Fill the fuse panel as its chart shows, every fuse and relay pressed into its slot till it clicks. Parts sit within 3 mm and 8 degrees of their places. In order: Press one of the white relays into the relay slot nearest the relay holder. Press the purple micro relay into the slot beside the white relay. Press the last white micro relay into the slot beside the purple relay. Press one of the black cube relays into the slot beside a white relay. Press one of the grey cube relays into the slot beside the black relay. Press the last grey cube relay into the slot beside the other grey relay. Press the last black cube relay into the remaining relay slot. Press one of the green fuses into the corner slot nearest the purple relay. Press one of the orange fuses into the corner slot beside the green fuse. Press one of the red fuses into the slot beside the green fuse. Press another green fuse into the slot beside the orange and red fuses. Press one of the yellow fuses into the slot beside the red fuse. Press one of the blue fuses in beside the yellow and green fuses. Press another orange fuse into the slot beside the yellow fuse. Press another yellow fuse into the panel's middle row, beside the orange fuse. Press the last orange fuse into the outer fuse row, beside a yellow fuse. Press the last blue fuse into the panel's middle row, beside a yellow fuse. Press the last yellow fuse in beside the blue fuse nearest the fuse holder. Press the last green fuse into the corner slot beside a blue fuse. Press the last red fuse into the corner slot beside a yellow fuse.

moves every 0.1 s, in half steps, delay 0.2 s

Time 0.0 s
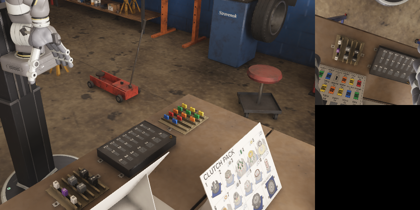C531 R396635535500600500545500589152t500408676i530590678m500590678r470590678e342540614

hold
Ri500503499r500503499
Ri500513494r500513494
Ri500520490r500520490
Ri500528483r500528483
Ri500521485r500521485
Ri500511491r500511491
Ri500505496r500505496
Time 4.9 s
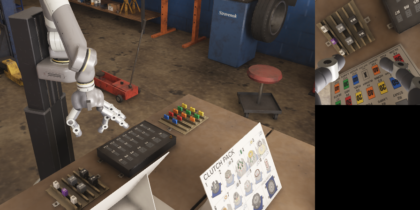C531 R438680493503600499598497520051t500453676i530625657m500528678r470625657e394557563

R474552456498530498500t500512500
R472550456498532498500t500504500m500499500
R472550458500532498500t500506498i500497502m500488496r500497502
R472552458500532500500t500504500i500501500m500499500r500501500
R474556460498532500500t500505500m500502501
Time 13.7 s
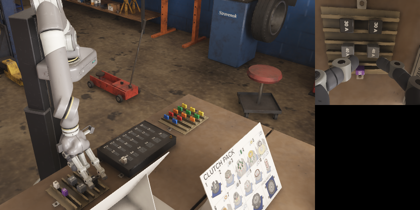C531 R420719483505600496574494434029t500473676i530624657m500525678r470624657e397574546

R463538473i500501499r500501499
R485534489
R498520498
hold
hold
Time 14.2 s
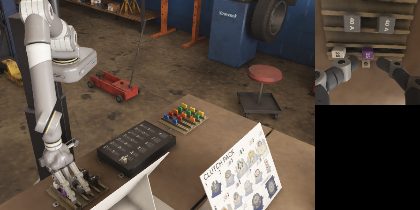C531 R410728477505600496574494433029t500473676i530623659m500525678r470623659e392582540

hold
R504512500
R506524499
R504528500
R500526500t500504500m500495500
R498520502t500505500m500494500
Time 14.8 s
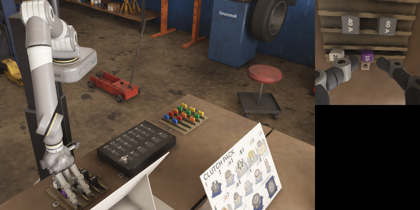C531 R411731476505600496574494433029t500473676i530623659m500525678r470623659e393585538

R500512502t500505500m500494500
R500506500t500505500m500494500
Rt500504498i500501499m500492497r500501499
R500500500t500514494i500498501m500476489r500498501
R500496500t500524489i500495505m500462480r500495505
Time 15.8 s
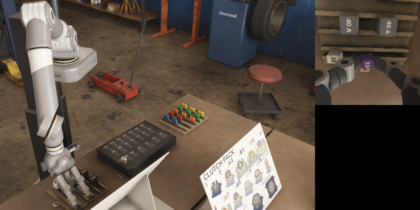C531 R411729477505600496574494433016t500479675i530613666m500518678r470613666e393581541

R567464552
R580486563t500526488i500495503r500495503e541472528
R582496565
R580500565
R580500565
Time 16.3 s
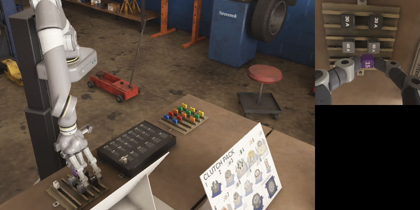C531 R428717489505600496574493433016t500479675i530603673m500518678r470603673e402570550

R582500565
R582500565
R582498563
R582498565i500498501m500459477r500498501
R582502565
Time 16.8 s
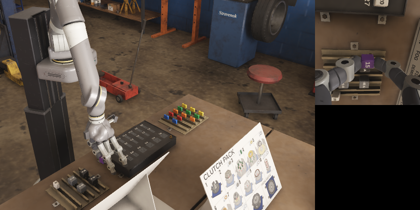C531 R450717507505600496574494433016t500479675i530602674m500518678r470602674e417567558

R578506561
R563522550
R544538536
R524540520
R509530505
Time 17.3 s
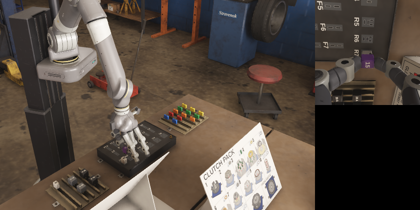C531 R470721523504600496574494433016t500479675i530600674m500518678r470600674e431569564

R500516500
hold
hold
hold
R500502500500500502500
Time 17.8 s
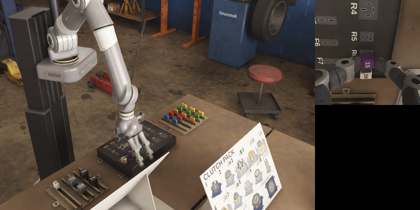C531 R472726524505600496574494433016t500479675i530600675m500519678r470600675e434572563

R498506500
R498512500
R500512500502500500500
R500508500
R500504500
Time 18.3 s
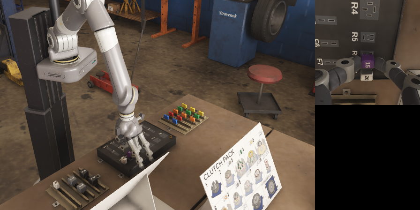C531 R472728525504600497574495433015t500480674i530600675m500518678r470600675e434573562

hold
hold
R500508500
R500516500
R502522500
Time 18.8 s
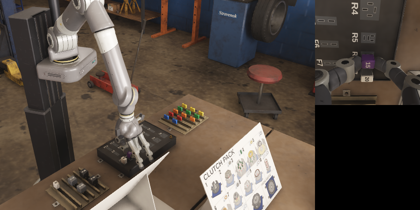C531 R472729525504600497574495433015t500480674i530600675m500519678r470600675e435574562

R502524500t500524490i500499500m500459476r500499500
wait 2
Rt500524489i500497501m500459477r500497501
hold
Rt500518493m500468485
R502506498t500506498i500501500m500488496r500501500
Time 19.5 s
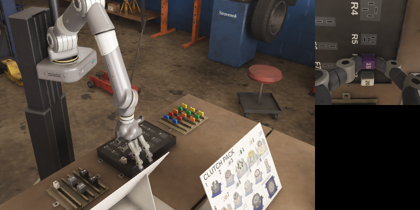C531 R472731525504600497574495433015t500481673i530596676m500519678r470596676e435575561

R502500498t500499500i500502499m500499500r500502499
R500498498t500498500i500502499m500501500r500502499
Rt500498500m500502500
R500498500t500498500
R500492500m500501499
R500468500
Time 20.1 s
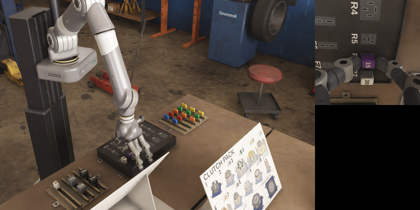C531 R472730525504600497574495433022t500477674i530598675m500522679r470598675e435575561

R494448497
R462450481i500510495m500502500r500510495
R428464463500500500500t500498501i500516490r500516490
R409482450t500497501i500516490r500516490
R403496447i500515489m500501500r500515489
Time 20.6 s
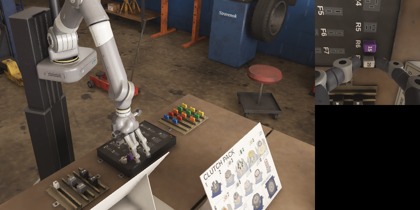C531 R464719520504600496574495433025t500476674i530607670m500524678r470607670e426567563

R403502449t500498501i500511491r500511491
R405500449i500508494r500508494
R403500449t500499501
R403500449i500502498r500502498
R403500449498500500500
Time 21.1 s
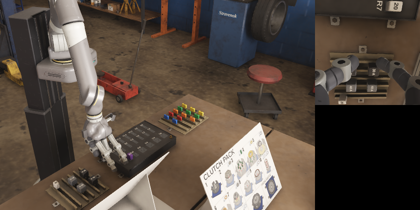C531 R437719506504600497574495434028t500473676i530624658m500525678r470624658e408567555

R405500449i500501499r500501499
R405502449500500500500
R405506449
R413520456500500500500
R430534464
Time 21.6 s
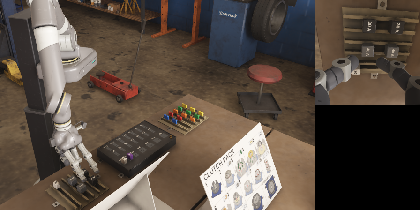C531 R410719492505600496575494434029t500473676i530625656m500525678r470625656e391570549

R460538478
R485534491
R498520498
hold
hold
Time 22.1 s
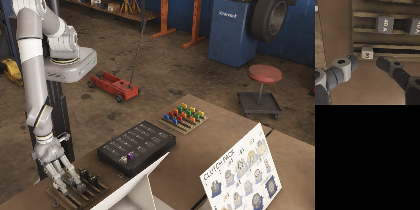C531 R400728486505600497575494434029t500473676i530625657m500525678r470625657e385577543

hold
R502512502
R502524502
R502528500
R502528500t500504500m500496500
R500520502t500505500
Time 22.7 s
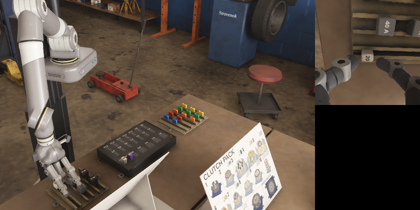C531 R400731486505600496575494434029t500473676i530625657m500525678r470625657e386580541

R500512502t500505500m500495500
Rt500505500m500495500
Rt500501500m500499500
Rt500510496i500496503m500485494r500496503
R500496500t500520491i500493506m500470485r500493506
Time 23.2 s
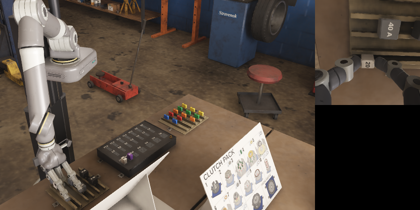C531 R400735486505600496575494434020t500478676i530625657m500521678r470625657e386582540

R500480500t500527487i500493506m500460478r500493506
R502458502i500492506r500492506e490472519
R509434507t500526488i500492506r500492506e493454533
R519420512i500492506r500492506
R551438527i500492505r500492505
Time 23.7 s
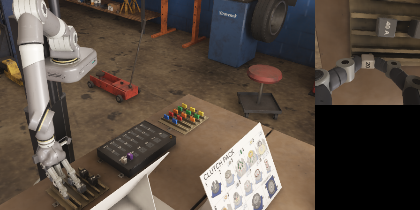C531 R401729487505600496575494434016t500480675i530616664m500519677r470616664e385576544

R578466543i500492505r500492505
R589486552i500492505r500492505
R589496552i500492505r500492505
R589500552i500492504r500492504
R589500552
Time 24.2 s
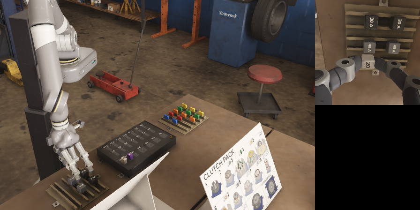C531 R418717497504600496575494434016t500480675i530604672m500519677r470604672e397566553

R591500552
R591500554i500497501r500497501
R591500554
R589500552
R589500552
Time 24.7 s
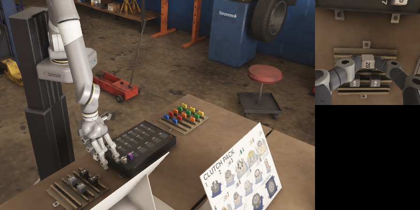C531 R444717511504600496575494434016t500480675i530596676m500519677r470596676e414564560

R589500552
R591500554
R587506552
R570522542
R551538527
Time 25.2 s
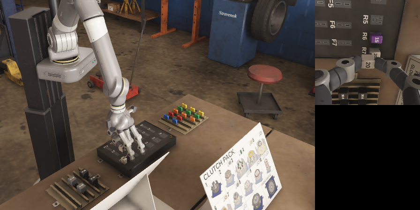C531 R469717526504600496575494434016t500480675i530595676m500519677r470595676e430566568

R527538513
R509530505
R500516502
R498504500
hold
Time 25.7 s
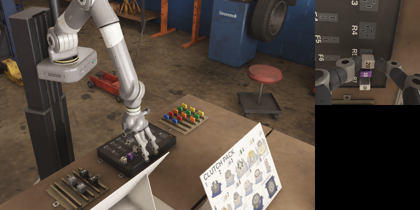C531 R478726531504600496575494434016t500480675i530595676m500519677r470595676e438572567

R500500500500502500500
R500500500
hold
hold
R500502500
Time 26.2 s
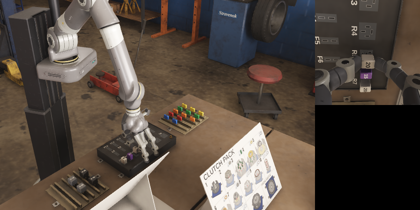C531 R478726531504600496574494433016t500480675i530595676m500519677r470595676e438572567

R500506500
R500512500
R500512500
R500508500
hold
hold
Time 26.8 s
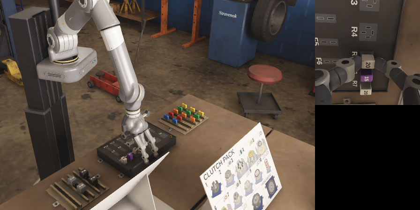C531 R478728531504600496574494433016t500480675i530595676m500519677r470595676e439573566

R500510500
R500518500
R500522500
R500524500
R500522498
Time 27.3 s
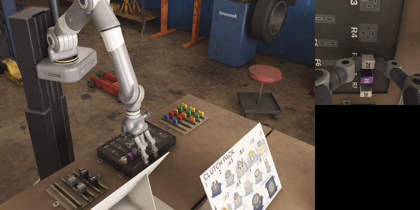C531 R478730531505600496574494433016t500480675i530595676m500519677r470595676e439574566

R500516498
hold
hold
R500508500t500513495m500479492
R500500500t500501500m500499500
R500498498t500499500m500501500
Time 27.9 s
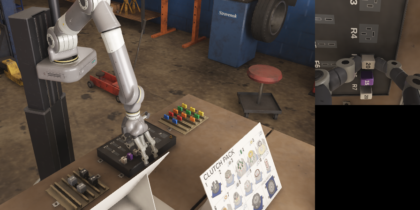C531 R478730531505600496574494433016t500480675i530595676m500519677r470595676e440575565

Rt500498500m500502500
R500498500t500498500
R500492500m500501500
R500470500t500499499
R493448495t500498499m500502499
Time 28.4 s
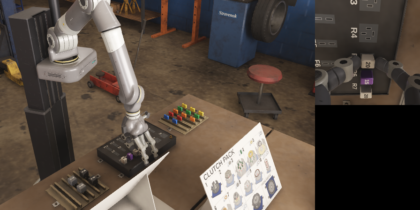C531 R478729531504600496574494433022t500476675i530595676m500522677r470595676e439574566

R467448471t500497500i500509496m500503500r500509496
R439466446t500496501i500517491m500503501r500517491
R423484429t500496501i500517490m500503501r500517490
R421496427i500516489r500516489
R419500427500500500500i500514489r500514489
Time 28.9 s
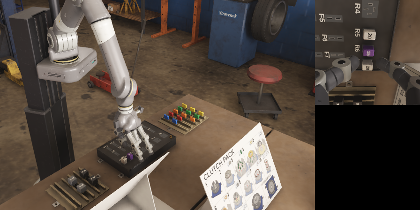C531 R467719521505600496574494433029t500473675i530609669m500525678r470609669e427567564

R419500427i500511492r500511492
R419502425i500507495r500507495
R421506429498500498500
R430520438
R441534449
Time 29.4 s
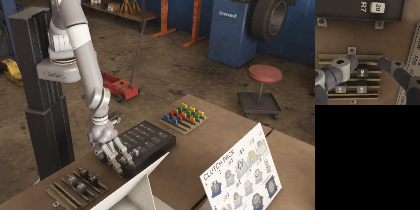C531 R444719501505600496574493433032t500472675i530624657m500526678r470624657e412570553

R467538469i500501499r500501499
R489534487
R498520498i500502498r500502498
hold
hold
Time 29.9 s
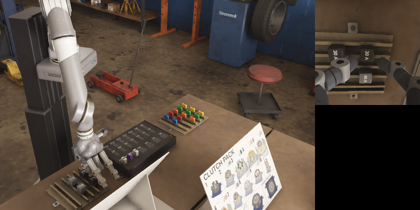C531 R436728493505600496574493433032t500472675i530623659m500526678r470623659e408577546

hold
R502512500i500503497r500503497
R502526500
R500530500
R500528500t500503500i500502498m500497500r500502498
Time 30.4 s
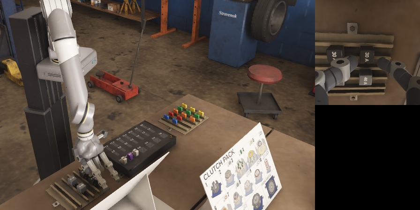C531 R436731493505600495574493433032t500472675i530623659m500526678r470623659e408579545

R500520500t500504500m500496500
R500512500m500496500
Rt500504500m500496500
Rt500503499m500494498
Rt500514495i500499500m500478491r500499500
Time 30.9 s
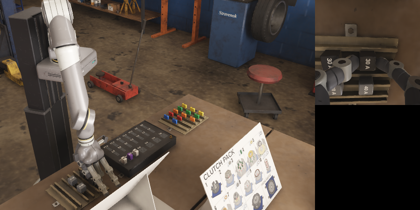C531 R436735493505600495574493433025t500475676i530622660m500523678r470622660e409582543

R500496502t500523490i500496503m500464482r500496503
R500478502t500526488i500493505m500461480r500493505
R502456502t500527488i500494504r500494504
R509434509i500497502r500497502e487454529
R520420518i500499500r500499500
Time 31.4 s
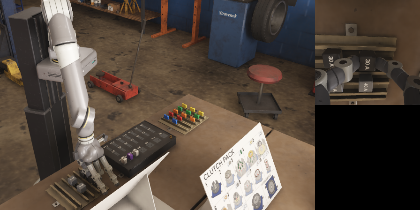C531 R436731493505600495574493433021t500476675i530609669m500521677r470609669e409579545

R542438540m500461480
R566466562
R577488573
R577496573
R577500571
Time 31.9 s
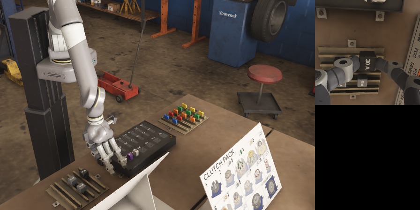C531 R450717506506600495574492433021t500477675i530603674m500521677r470603674e414567557

R577500573
R577500573502500500500
R579500573
R577500573
R573504571
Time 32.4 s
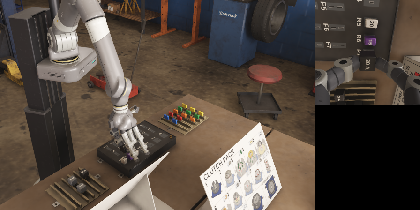C531 R471717526505600495574493433021t500477675i530602674m500521677r470603674e429565567

R562522558
R544538542
R524540522
R509530507
R500516502
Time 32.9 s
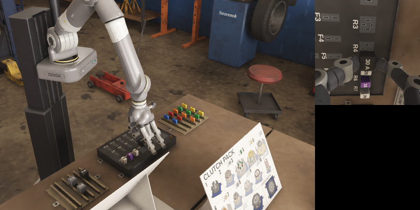C531 R486724540505600496574493433021t500477675i530602674m500521677r470602674e442570573

hold
hold
R498504498
R496508498
R498512498
